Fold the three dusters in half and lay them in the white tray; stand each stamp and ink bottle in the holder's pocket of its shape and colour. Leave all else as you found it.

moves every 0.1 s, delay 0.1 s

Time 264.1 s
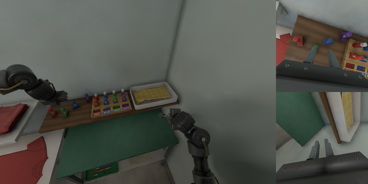C542 R552642350503574567503433574018e569646257 L384624360486589543595499532038e356553284 E500541

L489506496e495504493
L494504498500499500500e497503497
L497502499
hold
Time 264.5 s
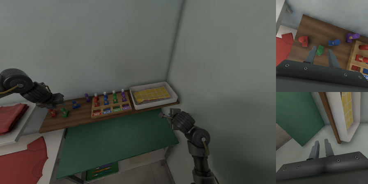C542 R552642350504574567504433574018e569646257 L379627359485589543594499534038e355554281 E500541

hold
hold
L501502500
L501505500
L500508500
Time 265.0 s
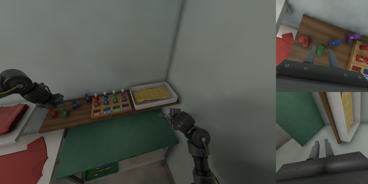C542 R552642350503574567503433574018e569646257 L378627358485589543594499534038e354554280 E500541

L500510500
L500512500
L500512500
L500511500
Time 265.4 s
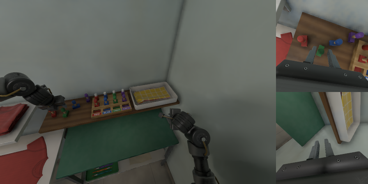C542 R552642350503574567503433574018e569646257 L378632358485589542594500534038e355556281 E500541

L500511500
L500510499500500501500
L500508500
L501506500
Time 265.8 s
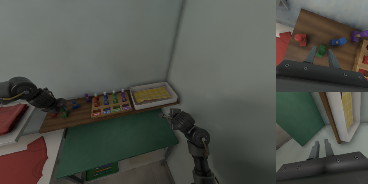C542 R552642350503574567503433574018e569646257 L378636358484589542594500534038e355558281 E500541

L501504500
hold
L500500500
hold
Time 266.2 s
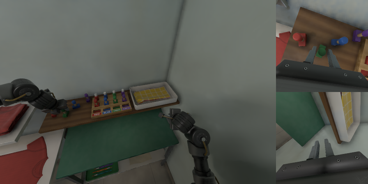C542 R552642350503574567503433574018e569646257 L378638358484589542594500534038e355559281 E500541

hold
L500500500500500500495
hold
L500500500500500500495
L500499500500500500495
hold
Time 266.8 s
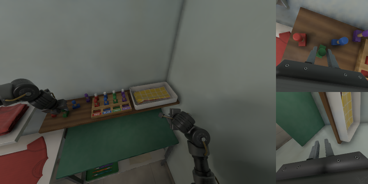C542 R552642350503574567503433574018e569646257 L378638358484589542594500534033e355559281 E500541

hold
hold
L500500500500500500495
hold
